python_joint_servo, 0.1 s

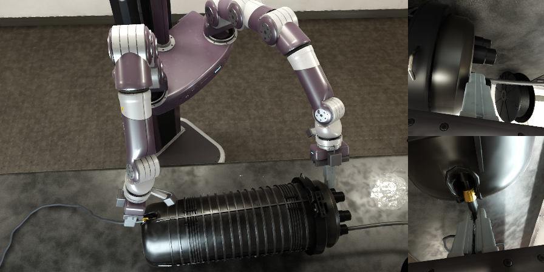R joints 43 18 11 108 -35 30 121, 334 -531 176, 2 -40 -92, 69 -65 30, 7. L joints -19 55 0 60 18 28 -36, 692 -69 187, 54 -34 -77, 63 77 10, 0. Torso joints 780. Camera 627 -600 1107, -30 38 -88, 75 66 3
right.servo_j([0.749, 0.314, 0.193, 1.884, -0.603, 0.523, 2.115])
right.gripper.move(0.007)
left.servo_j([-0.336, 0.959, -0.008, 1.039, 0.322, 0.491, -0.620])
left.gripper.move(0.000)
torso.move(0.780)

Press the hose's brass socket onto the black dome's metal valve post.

right.servo_j([0.737, 0.311, 0.191, 1.886, -0.588, 0.524, 2.113])
right.gripper.move(0.000)
left.servo_j([-0.334, 0.961, -0.008, 1.037, 0.328, 0.494, -0.627])
left.gripper.move(0.001)
